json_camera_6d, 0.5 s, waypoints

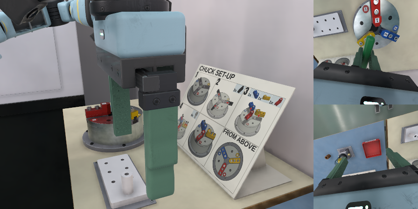R -19 41 241, 2 95 31, -36 -28 89, 110. L -115 -103 852, 3 95 30, 1 -30 95, 17. Base. Camera 413, -2 -95 -31
{"right": {"position": [-0.019, 0.041, 0.241], "rotation": [-0.933, 0.131, -0.336, -0.360, -0.281, 0.889], "gripper": 0.110}, "left": {"position": [-0.115, -0.103, 0.852], "rotation": [-0.999, 0.030, 0.021, 0.011, -0.302, 0.953], "gripper": 0.017}, "base": [0.000, 0.000, 0.000]}

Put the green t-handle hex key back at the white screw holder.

{"right": {"position": [-0.019, 0.041, 0.242], "rotation": [-0.933, 0.131, -0.336, -0.360, -0.281, 0.890], "gripper": 0.110}, "left": {"position": [-0.115, -0.114, 0.848], "rotation": [-0.993, 0.061, -0.097, -0.111, -0.298, 0.948], "gripper": 0.000}, "base": [0.000, 0.001, 0.000]}
